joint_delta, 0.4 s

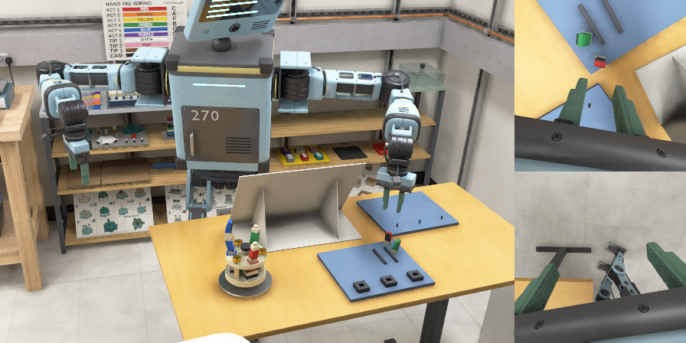R joints 101 93 -92 129 -93 87 91, 304 -431 225, 0 -1 -100, -81 -58 1, 110. L joints 97 96 -100 105 -94 73 -16, 317 568 155, 1 0 -100, -43 -90 -1, 32. Torso joints 493. Base. Camera 1931 186 1074, -89 -3 -45, -4 100 2

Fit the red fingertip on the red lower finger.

L416440442441480361513500 B500500500
